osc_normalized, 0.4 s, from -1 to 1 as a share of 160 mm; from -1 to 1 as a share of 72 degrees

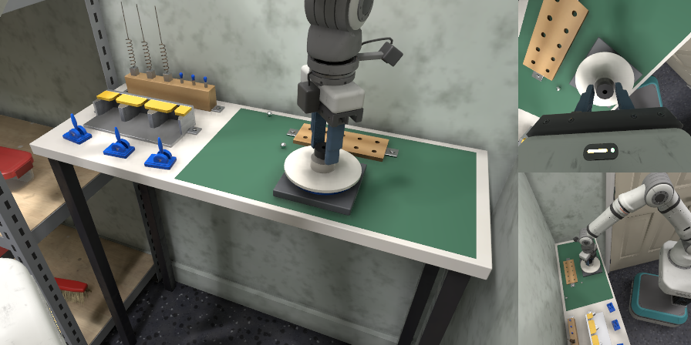R 602 131 832, 0 0 -100, -34 -94 0, 39. Camera 189 -224 1192, 49 63 -60, 78 -63 -2

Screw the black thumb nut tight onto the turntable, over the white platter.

[0.001, 0.000, -0.002, -0.001, 0.004, 0.000, 0.68]
